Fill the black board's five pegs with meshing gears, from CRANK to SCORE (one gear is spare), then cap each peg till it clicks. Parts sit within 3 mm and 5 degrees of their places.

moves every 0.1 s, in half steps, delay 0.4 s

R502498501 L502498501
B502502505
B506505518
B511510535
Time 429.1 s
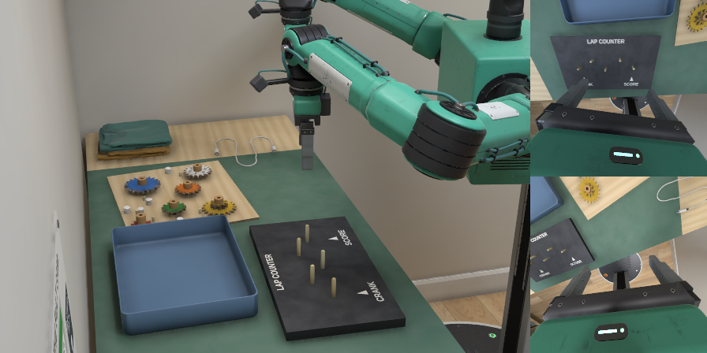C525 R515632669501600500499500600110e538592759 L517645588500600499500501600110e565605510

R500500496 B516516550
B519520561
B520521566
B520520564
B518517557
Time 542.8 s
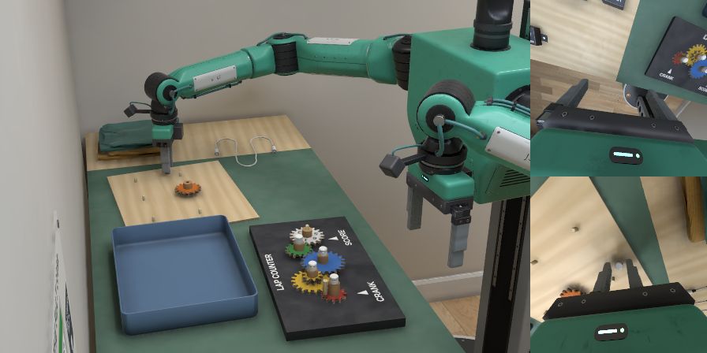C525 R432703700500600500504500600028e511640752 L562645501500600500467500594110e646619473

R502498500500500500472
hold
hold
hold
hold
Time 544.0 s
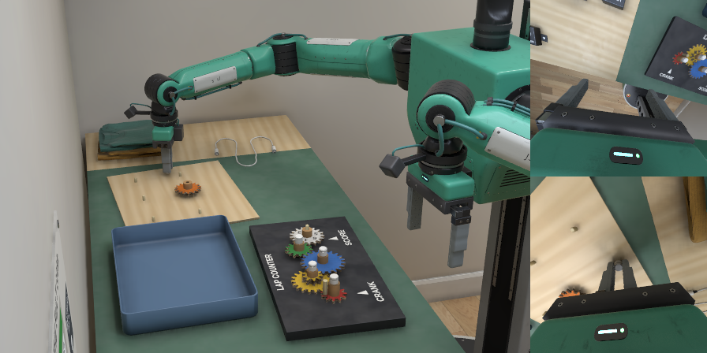C525 R432703700500600500504500600015e511640752 L562645501500600500467500594110e646620473

R565466431500494500500
R573482422500494500500
R575492418498494500500
R577496417498494500500
R577496417500492500500
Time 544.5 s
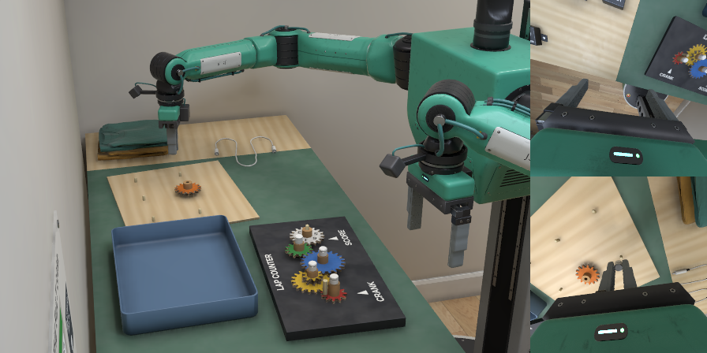C525 R440687692499600500502500600015e511636753 L562645501500600500467500594110e646619473

R575496416500492498500
R575496418498494498500
R575496418498494500500
R577496419498492500500
R577496419500492500500
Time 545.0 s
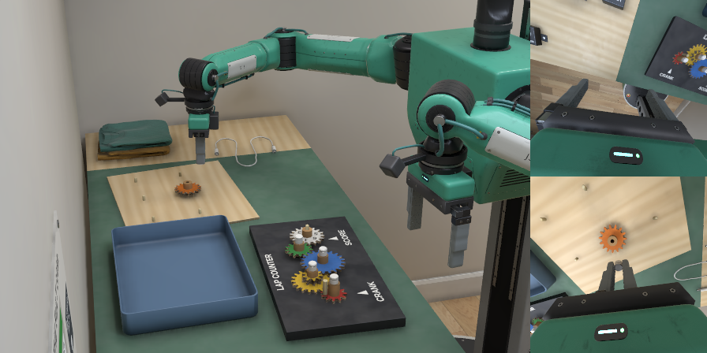C525 R460685670499600500496500600015e510636751 L562645501500600500467500594110e646619473

R575496418500494500500
R575494418498494498500
R575494418498494498500
R575496418498492500500
R575496418500492500500
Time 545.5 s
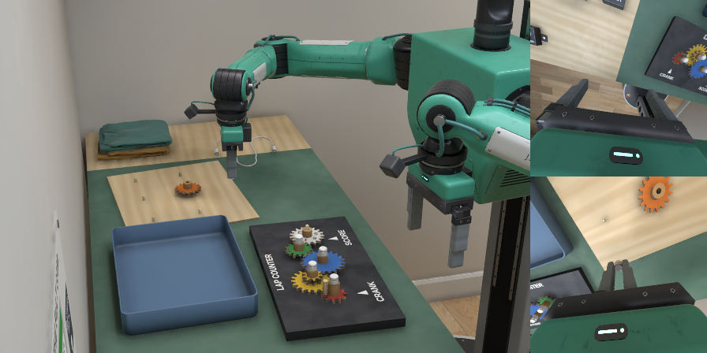C525 R480684648499600500489500599015e503639740 L562645500500600500467500594110e646619473

R575494418500494500500
R573494420498494500500
R570496424498494500500
R565500433498494500500
R555506444498494500500
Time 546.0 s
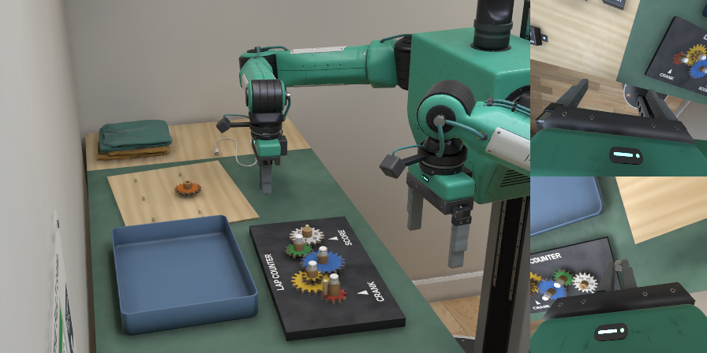C525 R500683625499600500483500599015e494641721 L562645500500600500467500594110e646619473

R543514456
R531520468500498500500
R519522481500498500500
R509516493
R504510501
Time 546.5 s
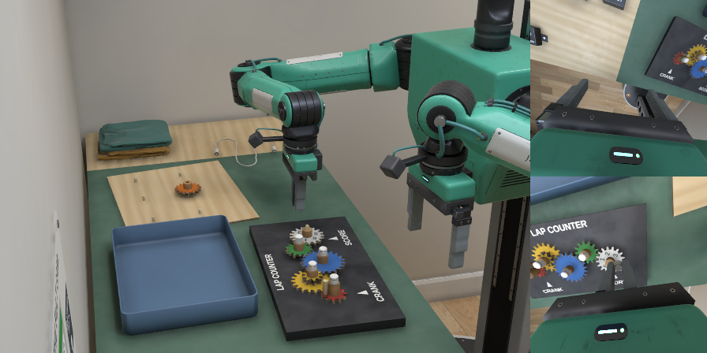C525 R517684607499600500478500598015e489643697 L562645500500600500467500594110e646619473

hold
hold
hold
hold
hold
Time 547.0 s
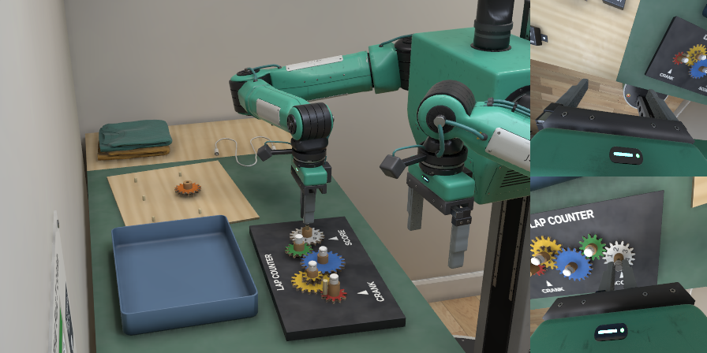C525 R520688603499600500477500597015e490646691 L562645500500600500467500594110e646619473

hold
R502500502
R502504502
R502508502
R500508502
R500508502
R502508502
R502510502
R500510502
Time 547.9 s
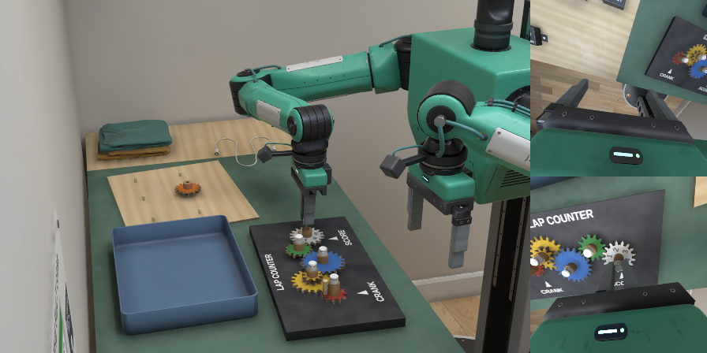C525 R520690603499600500477500597015e490646691 L562645500500600500467500594110e646619473

R500508502
R500510502
R502514502
R500498502
hold
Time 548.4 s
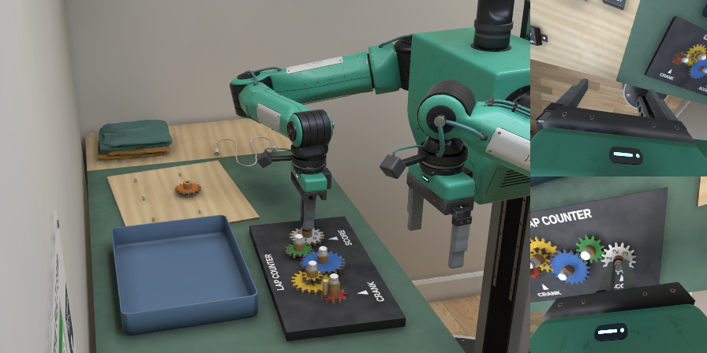C525 R520692603499600500477500597015e490648691 L562645500500600500467500594110e646619473

hold
hold
hold
hold
hold
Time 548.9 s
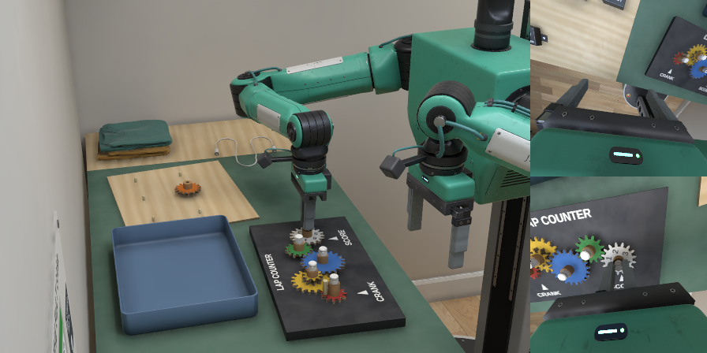C525 R520692603500600500477500597015e490648691 L562646500500600500467500594110e645619473

R500496502
R500494502
hold
hold
R500494502498500502513
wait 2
R502500502500500500500
hold
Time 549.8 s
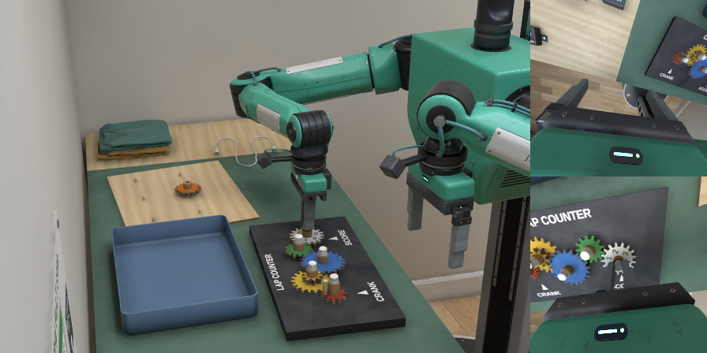C525 R520692603500600500477500597015e490648691 L562645500500600500467500594110e646619473

hold
R502498502
hold
hold
R502480502
